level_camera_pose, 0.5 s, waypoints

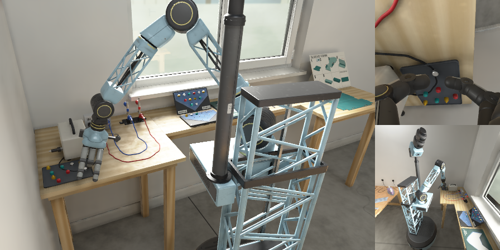R -404 721 1034, -29 96 0, 19 6 -98, 25, tips 0 -25 158, 30 124 157, 0 23 160, -30 122 160. Base. Camera 773, 1 46 89, 100 -3 0
R399680509471596500519506402025t500500500i500500500m500500500r500500500 B500500500

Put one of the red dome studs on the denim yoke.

R373683489490599488529491405025r500504496
